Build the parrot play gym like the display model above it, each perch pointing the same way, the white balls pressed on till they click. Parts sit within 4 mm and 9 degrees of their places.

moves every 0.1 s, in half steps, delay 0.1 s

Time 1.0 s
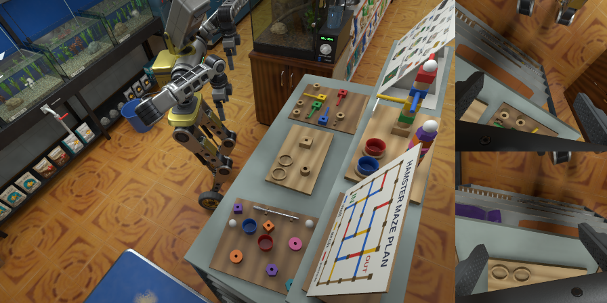C549 R473688473500600500513500599110e413646434 L486672538500600500513500599110e498631607

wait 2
R501500498501504498500
R503500497501510498500
R506502493501518496500
R509502490500524494500
R509502488500530492500
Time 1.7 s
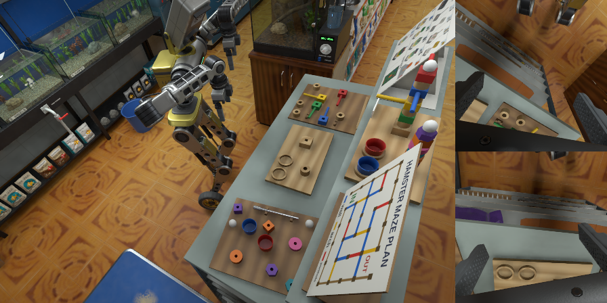C549 R474689472503600500523499597110e413647434 L486673538500600500513500599110e498631607

R510504486503536490500e488512499
R514504485503542488500
R517504484504548486500
R517506482505552487500
R520506480508556486500
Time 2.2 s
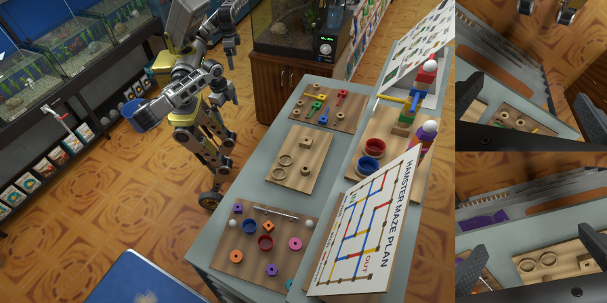C549 R477690468513599500557493582110e410651433 L486672538500600500513500599110e498631607

R523504481510560484500e491526494
R525504482513562483500e496532493
R527506482515566483500e498530493
R529506483517568482500e500532494
R531504485519568482500e500534492
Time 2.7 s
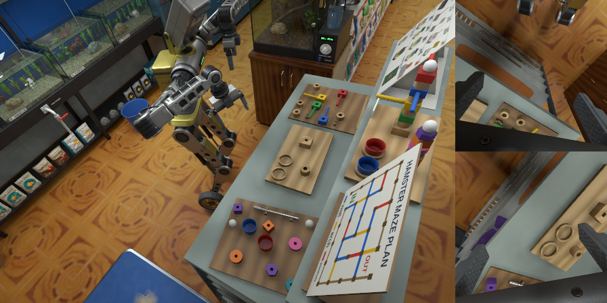C549 R484691463527596500590474535110e408658431 L486673538500600500513500599110e498631607

R533502486522566481500e503530495
R534500488523566481500e504530493
R537500491526566480500e510526494
R538498496526564480500e514524493
R538496497528562480500e516522494
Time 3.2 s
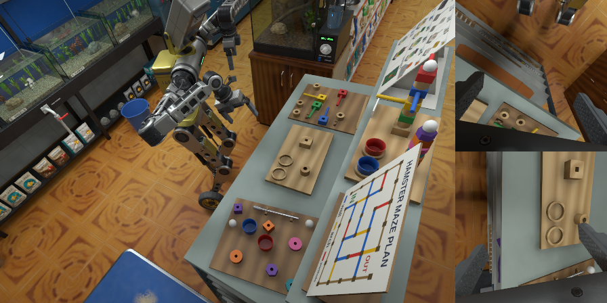C549 R493692460544590498586458471110e409666429 L485672538500600500513500599110e498631607

R539494500530560479500e518520494
R539492502530558479500e520518495
R538488504530554479500e522512493
R538488506530550481500e521510497
R535486507530546481500e521508497
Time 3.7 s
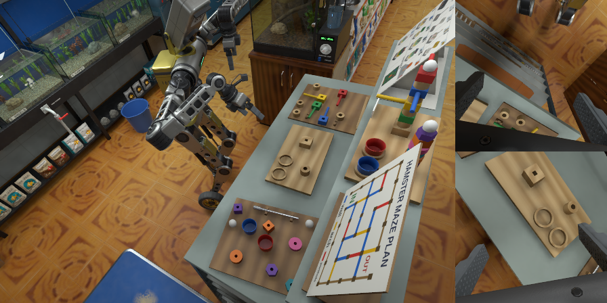C549 R504689461558581495549460422110e414672428 L486672538500600500513500599110e498631607

R533486507530542481500
R531484508530538481500
R529482508527534482500e519502499
R527482509525530484500e521502499
R525484508522528485500e515494500 Le500498500
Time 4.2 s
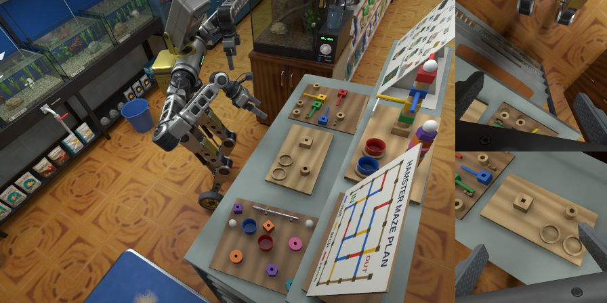C549 R512685463569572493511479403110e420673427 L485672538500600500513500599110e498631607

R521486507520524487500e512494503
R519484507520522487500e510494503
R515488506517518490500e510496503
R511492505512512493500e508496502
R507492504508508494500e506498502
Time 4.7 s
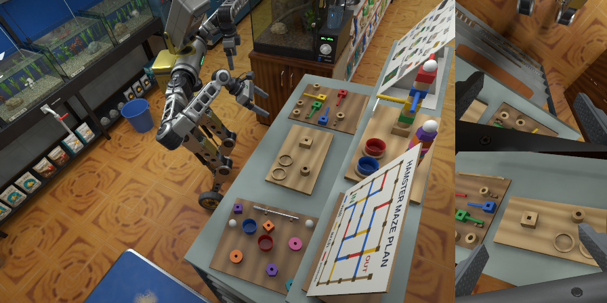C549 R517682465575566491491496400110e424672427 L486673538500600500513500599110e498631607

R503494503505506495500e501498502
R502498501
hold
hold
hold
L506500510496490501500
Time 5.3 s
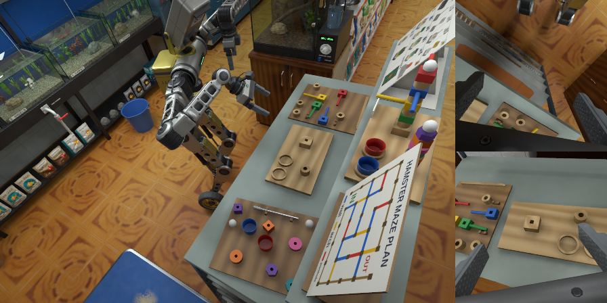C549 R518681465576564490487500401110e425672427 L486672538500600500513500599110e498631607

L511498520491480502500
L518498527487474501500
L519498532485470502500
L521498532485466502500
L522496535485464502500
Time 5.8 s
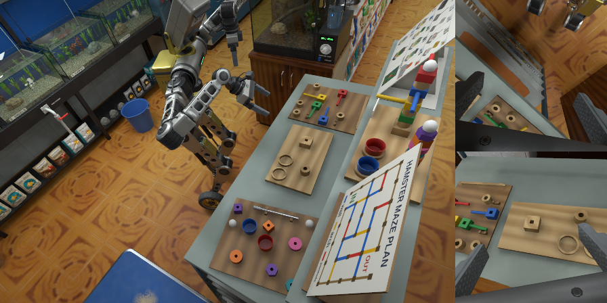C549 R518681465576564490487500401110e425672427 L489672543500600491495509599110e499632618

L522496535485466502500
L522496535485466502500
L522496533485466502500
L522496533485466502500
L522496535483466502500e480510561
